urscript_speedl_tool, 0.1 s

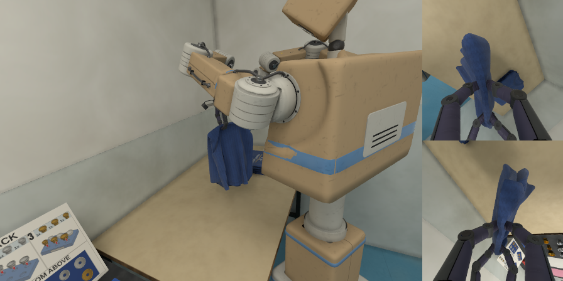R 109 259 1046, -47 88 12, 41 33 -85, 0, tips 0 6 142, 0 23 145. L 23 259 1004, -4 94 35, -41 -34 85, 1, tips 0 -5 143, 0 -23 145. Base. Camera 692, -3 31 95, 100 9 0

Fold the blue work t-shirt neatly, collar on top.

speedl(in_tool([0.055, -0.057, -0.013, 0.07, -0.11, -0.44]), a=5) # right
rq_move(255) # right
set_thumb([0.000, 0.000, 0.000]) # right
set_index([0.000, 0.000, 0.000]) # right
speedl(in_tool([-0.057, 0.024, 0.003, -0.26, 0.09, -0.30]), a=5) # left
rq_move(255) # left
set_thumb([0.000, 0.000, 0.000]) # left
set_index([0.000, 0.000, 0.000]) # left
set_base([0.000, 0.000, 0.00])
